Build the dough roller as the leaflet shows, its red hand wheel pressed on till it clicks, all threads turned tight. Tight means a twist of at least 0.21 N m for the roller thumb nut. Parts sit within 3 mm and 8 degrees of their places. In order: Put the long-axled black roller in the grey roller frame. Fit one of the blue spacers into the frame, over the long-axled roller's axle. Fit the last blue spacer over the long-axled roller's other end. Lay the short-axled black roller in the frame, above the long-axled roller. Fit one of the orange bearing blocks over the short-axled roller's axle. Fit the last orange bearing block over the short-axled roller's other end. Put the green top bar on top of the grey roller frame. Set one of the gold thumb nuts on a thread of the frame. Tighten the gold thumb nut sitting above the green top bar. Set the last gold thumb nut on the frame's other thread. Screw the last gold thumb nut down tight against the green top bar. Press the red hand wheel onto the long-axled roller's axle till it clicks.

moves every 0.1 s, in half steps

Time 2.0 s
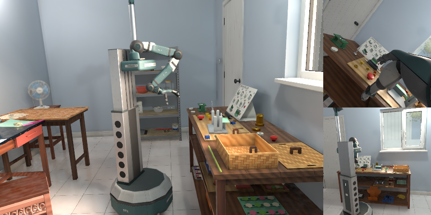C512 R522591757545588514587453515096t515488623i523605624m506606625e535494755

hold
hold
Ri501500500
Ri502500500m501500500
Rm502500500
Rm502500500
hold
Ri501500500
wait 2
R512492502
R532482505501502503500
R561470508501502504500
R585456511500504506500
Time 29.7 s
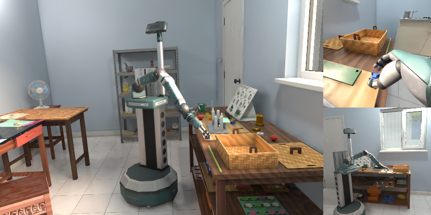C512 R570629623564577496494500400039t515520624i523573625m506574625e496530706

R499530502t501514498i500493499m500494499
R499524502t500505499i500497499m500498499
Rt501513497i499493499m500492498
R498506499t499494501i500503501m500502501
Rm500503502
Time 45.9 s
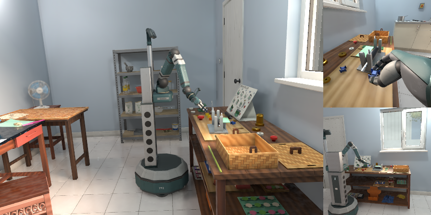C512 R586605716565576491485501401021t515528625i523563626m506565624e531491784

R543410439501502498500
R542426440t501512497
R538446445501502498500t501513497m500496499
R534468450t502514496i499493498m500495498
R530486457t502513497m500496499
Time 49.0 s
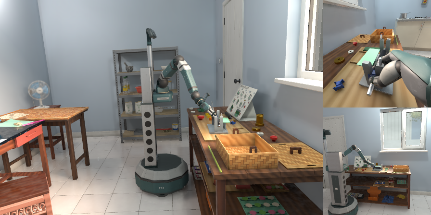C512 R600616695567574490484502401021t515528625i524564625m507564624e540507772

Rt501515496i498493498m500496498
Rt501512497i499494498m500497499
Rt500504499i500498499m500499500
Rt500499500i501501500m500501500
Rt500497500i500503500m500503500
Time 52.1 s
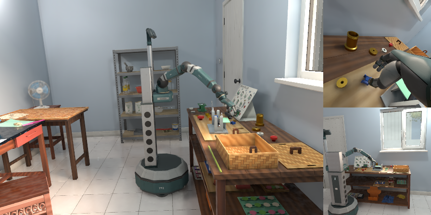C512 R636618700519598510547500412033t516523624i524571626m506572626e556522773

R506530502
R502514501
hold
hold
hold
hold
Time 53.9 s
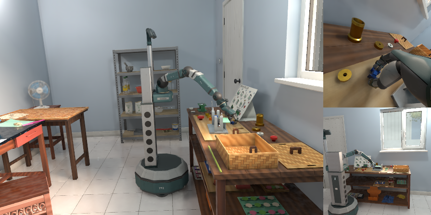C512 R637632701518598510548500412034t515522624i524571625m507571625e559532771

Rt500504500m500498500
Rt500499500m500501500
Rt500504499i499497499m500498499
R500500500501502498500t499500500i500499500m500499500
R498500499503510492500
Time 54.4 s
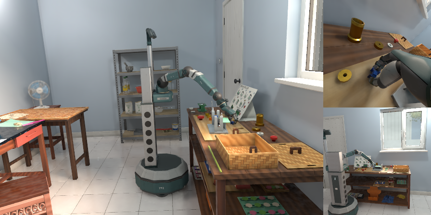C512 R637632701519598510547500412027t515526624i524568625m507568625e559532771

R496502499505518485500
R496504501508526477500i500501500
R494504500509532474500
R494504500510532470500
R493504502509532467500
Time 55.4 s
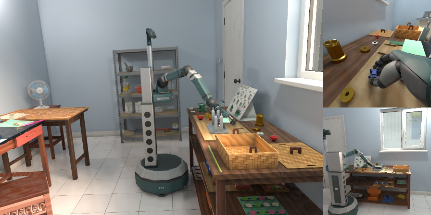C512 R636632700564576503505500400029t515525624i524569625m507569625e557529770

R506500500497478533500
R507498498496474535500
R504498499498482525500m499501501
R502500501498490512500
R502500501
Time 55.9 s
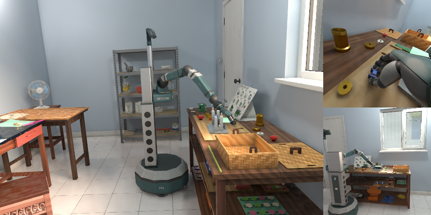C512 R636632701545589509521500402029t515525624i524569625m506568625e558529771

hold
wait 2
Rt500504500i500495500m500495500
hold
Rt500504500i500495500m500495500
Rt500499500i500495500m501500500
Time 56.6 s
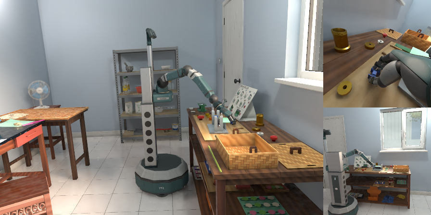C512 R636632700546589509521500402023t515527625i524564626m506565626e558529771

Rt501505499i500498499m500498499
Rt501510498i499497499m500496498
Rt501513497i499497499m499495498
Rt501509498
R500494500t501509498i499495499
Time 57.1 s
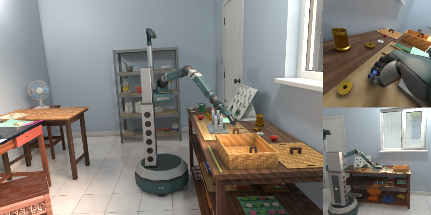C512 R636632701545589509521500402021t515528624i524564626m506565625e558529771

R500484500
R500470500
R500458500
R494442492500502500500
R488426479502504501500
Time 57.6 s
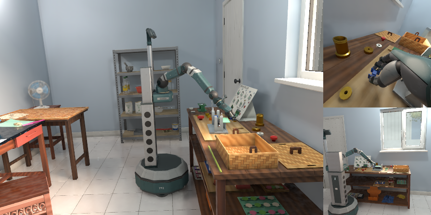C512 R636622699546588509520500402021t515528624i523564626m506565625e556523772

R478414461502508501500
R467412444500510500500
R455412429501512498500
R450414423501514498500
R445418420501516498500
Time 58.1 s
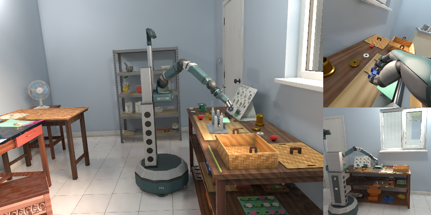C512 R625599683547588505509500400021t515528624i523564626m506565625e548514771

R438428417500516500500
R428444414500516500500
R421462409499518497500t500509498
R420482409499518497500
R416498412501518498500
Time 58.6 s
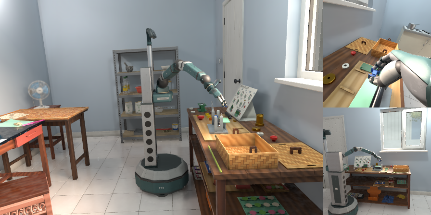C512 R606588659548587497493501400021t515528624i523564626m506565625e539516764

R424512425501516498500
R439524445498512499500
R461530465498508499500
R479528482
R492518493
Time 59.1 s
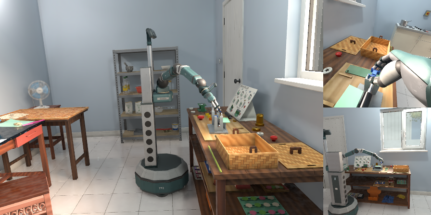C512 R595594648549587493485501401021t515528624i523564626m506565625e535524758

R498508499
R499502502
hold
hold
hold
R500508500
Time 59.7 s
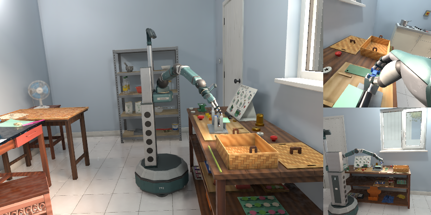C512 R595595648549587493485500401021t515528624i523564626m506565625e535524758

R498518499
R499524497499502497500
R500524500
R500524500
R500524500
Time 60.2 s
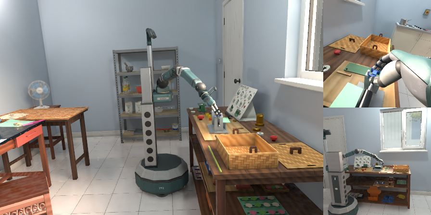C512 R595601648550586492485500401021t515528624i523564626m506565625e535527757

R500526500
R500526500
R500536500
R500544500
R500546500t499509497m500496499
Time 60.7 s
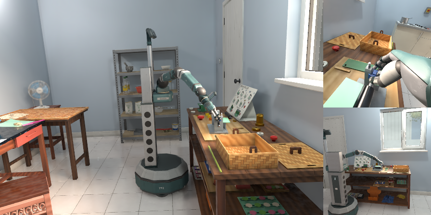C512 R595610648550586492485500401021t515528624i523564626m506565625e536531755

R500542500
R500532500
R498522499
hold
R499502502
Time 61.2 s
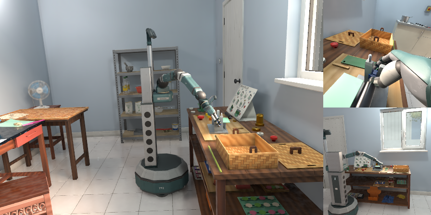C512 R595616648550586492484500401021t514528624i523564626m506565625e537536754

hold
hold
Rt501506499i500496499m500497499
Rt500502500i500499500m500499500
Rt500499500i500501500m500501500
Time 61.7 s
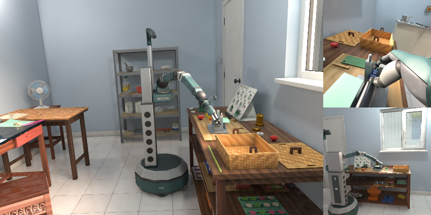C512 R595616648550586492484500401022t514528624i524565626m506566626e537536754

Rt500497500i500503500m500503500
Rt500495500i500504500m500504500
hold
hold
Rt499496500
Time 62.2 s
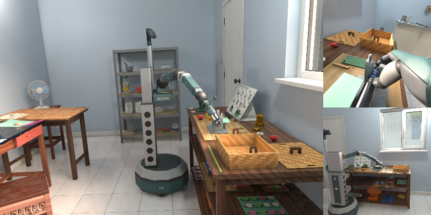C512 R595616648550586492484500401029t514526623i524569626m506570626e537536754

Rt499496500
Rt499495501
R500498500t499495501
R500488500t499494501
R500476500
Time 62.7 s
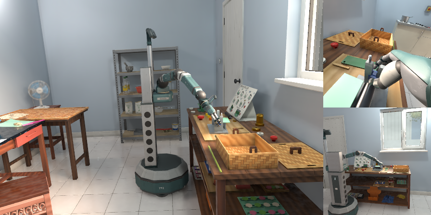C512 R595615648550587492484500401032t514522624i524569626m506570626e537535754

R500458500
R500442500t501501500i500502500m500501500
R496426505t501503500
R494414513
R485418531t501502500
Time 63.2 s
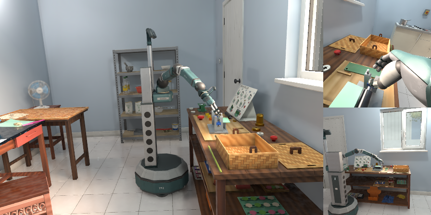C512 R594597650550586492484500401033t514522624i524571626m506571626e535525758

R479432550i500500499m500500499
R483450562499496504500
R498464567497488508500
R528482578494476513500
R557496592489466519500
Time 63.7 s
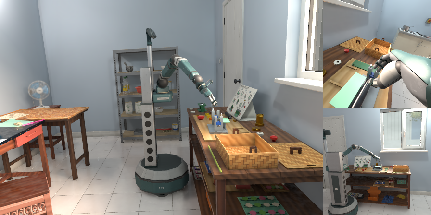C512 R594587668545589494496495400033t515523624i524571625m506571625e532505769

R576510598488456523500
R585520597484452526500
R587526598483450526500
R585528602483450526500
R582528605481450523500
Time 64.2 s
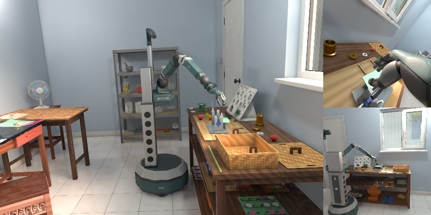C512 R615593694525597495542484411033t515523624i524571625m506571625e540500778

R579530608479450523500
R576530611479448523500
R570530615477448524500
R565532618476448521500
R560532620476448521500
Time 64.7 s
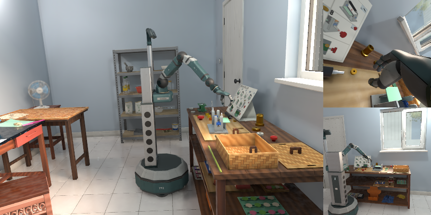C512 R632602722510598481581481445033t515523624i524571625m506571625e548499788

R555532623474446521500
R548534625473446518500
R541536624473448518500
R533540617473450516500
R525546593479460512500
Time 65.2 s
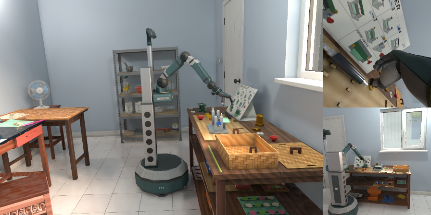C512 R642611752508592461599488493033t515523624i524571625m506571625e556499799

R516548565487474508500
R509540535494486504500
R504528514
R501514504
hold
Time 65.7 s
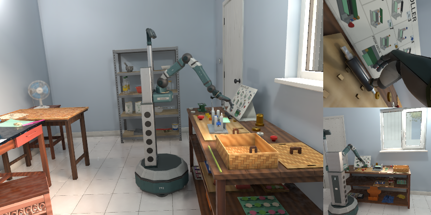C512 R643619758509590458600491502033t515523624i524571625m506571625e561503800

hold
hold
hold
R503518499t500493500i500507500m500507500
R503538499498500499500
R503548499
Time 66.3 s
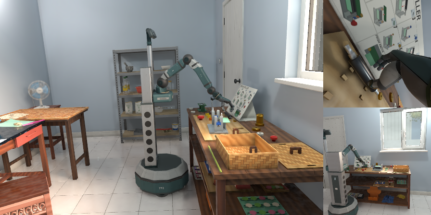C512 R644624758509590457600491502044t515517624i524577625m506577625e563505800

R500546500
R499538502
R500528500500500500500
R500516500
hold
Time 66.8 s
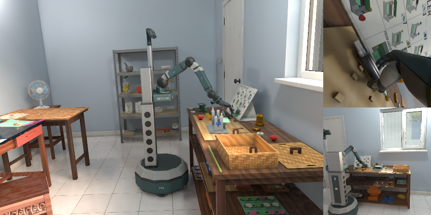C512 R644631758509590457600491502046t515516624i524578625m506577625e567511798

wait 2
Rt500505500i500496500m500496500
hold
Rt500505500i500496500m500496500
Rt500504500i500496500m500496500
Rt500504500i500496500m500496500
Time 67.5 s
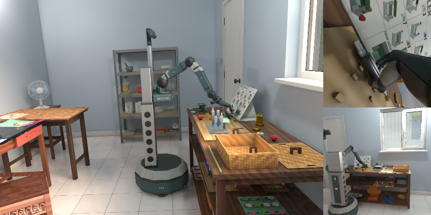C512 R644631758509590457600491502036t515522624i524573625m506573625e567511798

Ri500496500m500496500
Rt500499500i500496500m500496500
Ri500501500m500496500
Rt501514497i499495499m500495498
Rt503530491i498488497m500490496
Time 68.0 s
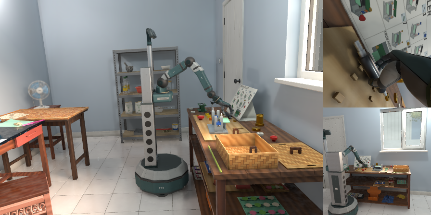C512 R644631758509590457600491502030t515524624i524569625m506568625e567511798

Rt504539485i498482495m499485493
Rm499484493
R500492500i498481494m499482493
R500482500
R501466498t504536485
R499450496
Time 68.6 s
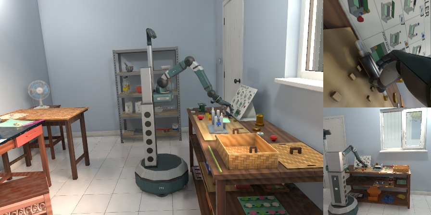C512 R644628758509590457600491502028t515526624i524569625m506568625e565509798

R490438486499502502500
R479430469498502506500
R465426450496504511500
R453424433497504514500
R444424423497506516500
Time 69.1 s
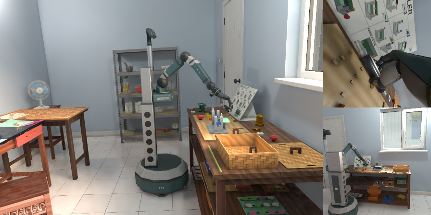C512 R637611748502590456600498500028t515526624i524569625m506568625e555498798

R440424418498506518500
R439428413498506518500
R439436407498506518500
R442446399500506519500
R446458392500506517500
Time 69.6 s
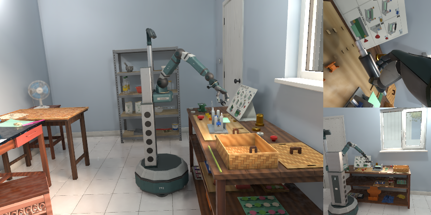C512 R621593726485588455599514494028t515526624i524569625m506568625e544492794

R451474386500506517500
R455486381502506518500
R457496379503504516500
R460504378504504514500
R458510382504504514500
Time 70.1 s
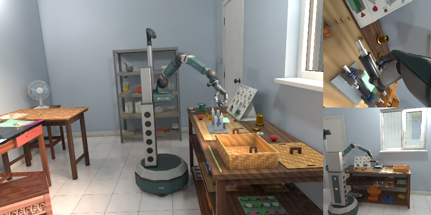C512 R609591695470586458595529490028t515526624i524569625m506568625e545503779

R455514387504504512500
R459518403501502509500
R468524427500502506500
R479526457501502504500
R488524479
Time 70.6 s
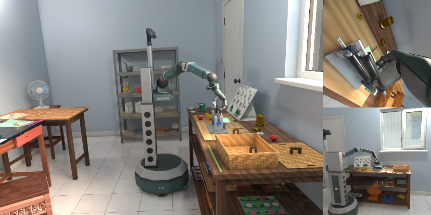C512 R600597673462584462592537489028t515526624i524569625m505568625e545522765

R496516494
hold
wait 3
Rt503536486
hold
hold
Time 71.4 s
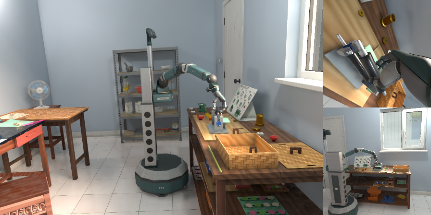C512 R600599672462584462592537489028t515526624i524569625m505568625e545523764

R500502500499496502500
R497506501501492504500
R497512501500492506500
R497518501501494504500
R499524502499496502500
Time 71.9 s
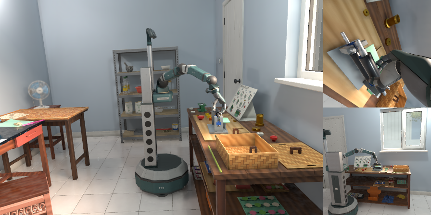C512 R599603672461583460591540494028t515526624i524569625m505568625e546525763

R499528502
R499534502
R500536500
R500528500
R500516500
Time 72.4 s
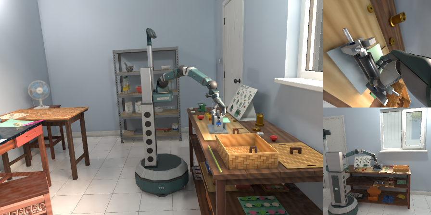C512 R599611672461583459591540494028t515526624i524569625m505568625e546528762

R499506502
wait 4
R500498500t500519495i499490498m500491497
Rt499500500i500499500m500499500
Rt500498500i500502500m500502500
Rt500497500i500504500m500504500
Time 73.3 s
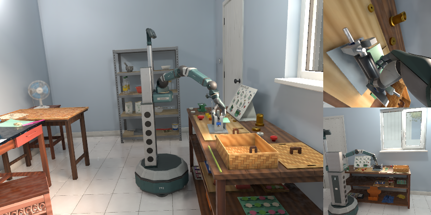C512 R599612672461583459591540494033t515523624i524571626m506570625e547529762

Rt500489500i500510500m500510500
Ri500511500m500510500
Rt500494500m500505500
Ri500509500m501500500
Ri500509500
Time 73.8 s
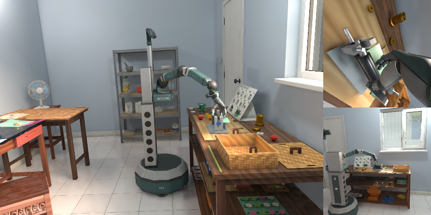C512 R599611672461583459591540494049t515514624i523578625m506579625e547529762

Rt500501500i501509500
R501500503
R504492506i502508500
R509476510502500501500
R514460515i501501500
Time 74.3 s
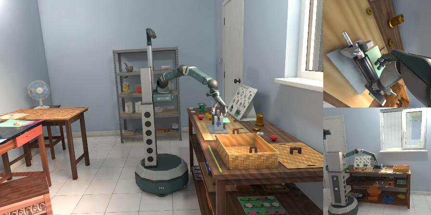C512 R601608674461583460591540495052t515515624i525586625m507578625e547527763

R516450522501506496500i499494500
R514452532501514490500i499492500
R511452542503524484500
R508452551505534479500
R506450561507542473500
